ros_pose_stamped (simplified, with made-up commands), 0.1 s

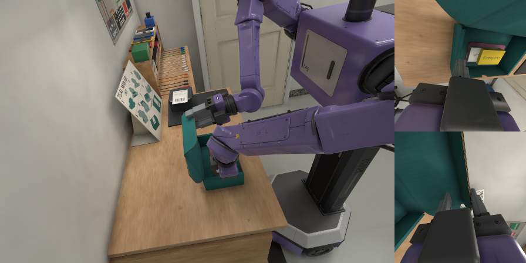R 563 25 198, 98 -3 -22, 22 -1 98, 48. L 488 180 78, -1 -27 -96, -5 -96 27, 0. Base. Camera 552 578 642, 0 -74 -67, -98 13 -15
right_pose: {position: {x: 0.5625, y: 0.0248, z: 0.1977}, orientation: {x: 0.563, y: 0.541, z: 0.435, w: 0.448}}
right_gripper: {position: 0.0476}
left_pose: {position: {x: 0.4884, y: 0.1801, z: 0.0781}, orientation: {x: 0.990, y: -0.027, z: -0.001, w: 0.138}}
left_gripper: {position: 0.0000}
base: {forward: 0.0000, left: 0.0000, turn_left: 0.000}

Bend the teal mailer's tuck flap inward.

right_pose: {position: {x: 0.5638, y: 0.0250, z: 0.1954}, orientation: {x: 0.563, y: 0.542, z: 0.435, w: 0.447}}
right_gripper: {position: 0.0601}
left_pose: {position: {x: 0.4883, y: 0.1810, z: 0.0722}, orientation: {x: 0.990, y: -0.027, z: -0.003, w: 0.137}}
left_gripper: {position: 0.0003}
base: {forward: -0.0001, left: 0.0000, turn_left: 0.000}
